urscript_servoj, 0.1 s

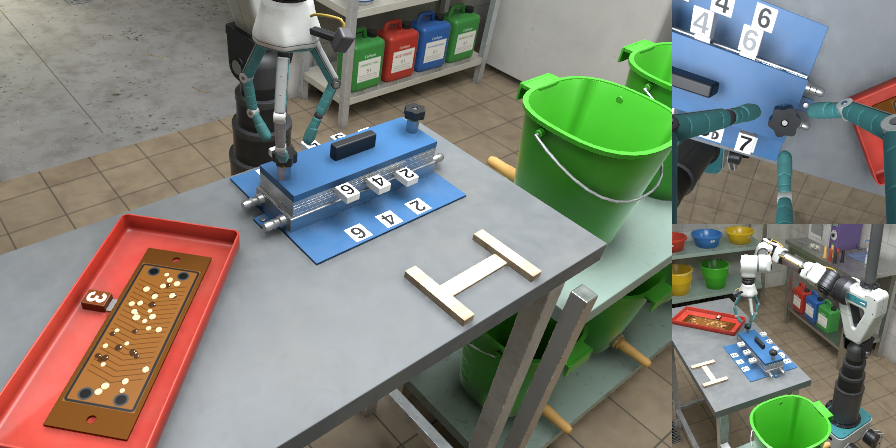R joints 139 73 -116 129 109 -95 163, 449 -341 129, 0 0 -100, -34 -94 0, 53, tips 0 -33 198, 29 16 199, -28 17 199. Torso joints 285. Base. Camera 987 -841 587, -51 58 -63, 72 69 7
servoj([2.4294, 1.2755, -2.0264, 2.2441, 1.9051, -1.6624, 2.8471])
rq_move(178)
set_thumb([0.000, -0.033, 0.198])
set_index([0.029, 0.016, 0.199])
set_middle([-0.028, 0.017, 0.199])
set_torso([0.285])
set_base([0.000, 0.000, 0.0000])

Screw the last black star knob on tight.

servoj([2.5383, 1.2228, -1.9930, 2.1644, 2.0268, -1.7542, 2.8333])
rq_move(154)
set_thumb([0.000, -0.040, 0.199])
set_index([0.036, 0.020, 0.199])
set_middle([-0.036, 0.021, 0.199])
